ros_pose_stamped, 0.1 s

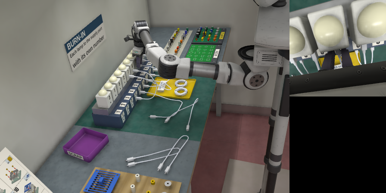R 848 -179 136, 18 1 -98, 3 -100 0, 16. Base. Camera 209 1192 926, 35 -75 -56, -93 -34 -13
pose: {position: {x: 0.8477, y: -0.1785, z: 0.1357}, orientation: {x: -0.996, y: -0.013, z: -0.089, w: 0.004}}
gripper: {position: 0.0162}
base: {forward: 0.0000, left: 0.0000, turn_left: 0.000}

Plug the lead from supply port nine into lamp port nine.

pose: {position: {x: 0.8475, y: -0.1785, z: 0.1357}, orientation: {x: -0.996, y: -0.013, z: -0.089, w: 0.003}}
gripper: {position: 0.0258}
base: {forward: 0.0001, left: 0.0000, turn_left: 0.000}
